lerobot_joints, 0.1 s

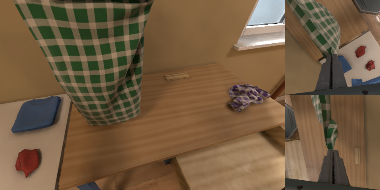R joints 146 35 -93 92 -54 108 -13, 482 -189 1386, 26 1 -97, 94 -25 25, 2. L joints 147 26 -94 90 -52 105 -50, 476 116 1386, 25 1 -97, -86 46 -22, 2. Torso joints 652. Base. Head -14 41. Camera 135 -21 1385, 73 -19 -66, -25 -97 0
{"right_j1.pos": 146.3, "right_j2.pos": 34.6, "right_j3.pos": -93.5, "right_j4.pos": 91.9, "right_j5.pos": -54.2, "right_j6.pos": 107.7, "right_j7.pos": -13.5, "right_grip.pos": 2, "left_j1.pos": 146.8, "left_j2.pos": 26.4, "left_j3.pos": -93.6, "left_j4.pos": 89.9, "left_j5.pos": -52.0, "left_j6.pos": 104.9, "left_j7.pos": -49.9, "left_grip.pos": 2, "t1.pos": 651.8, "forward.pos": 0.0, "left.pos": 0.0, "turn_left.pos": 0.0, "pan.pos": -14.4, "tilt.pos": 41.3}

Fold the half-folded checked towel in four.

{"right_j1.pos": 146.4, "right_j2.pos": 34.5, "right_j3.pos": -93.4, "right_j4.pos": 91.6, "right_j5.pos": -54.2, "right_j6.pos": 107.9, "right_j7.pos": -13.7, "right_grip.pos": 0, "left_j1.pos": 147.2, "left_j2.pos": 26.3, "left_j3.pos": -93.9, "left_j4.pos": 89.3, "left_j5.pos": -51.9, "left_j6.pos": 105.2, "left_j7.pos": -50.3, "left_grip.pos": 0, "t1.pos": 651.7, "forward.pos": 0.0, "left.pos": 0.0, "turn_left.pos": 0.0, "pan.pos": -14.5, "tilt.pos": 41.3}
